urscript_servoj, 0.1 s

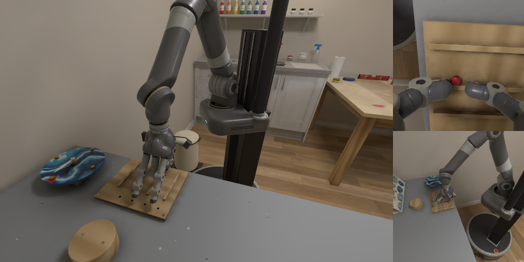R joints -31 23 17 117 -23 49 -18, 388 337 33, 0 0 -100, 51 86 0, 16, tips 0 -21 158, 30 125 157, 0 18 160, -30 125 157. Torso joints 650. Base. Camera 387 836 486, -20 -84 -50, -98 22 1
servoj([-0.5394, 0.3993, 0.3010, 2.0378, -0.3973, 0.8476, -0.3103])
rq_move(229)
set_thumb([0.000, -0.021, 0.158])
set_index([0.030, 0.125, 0.157])
set_middle([0.000, 0.018, 0.160])
set_ring([-0.030, 0.125, 0.157])
set_torso([0.650])
set_base([0.000, 0.000, 0.0000])

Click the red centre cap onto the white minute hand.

servoj([-0.5431, 0.4155, 0.2961, 2.0457, -0.3984, 0.8194, -0.2959])
rq_move(228)
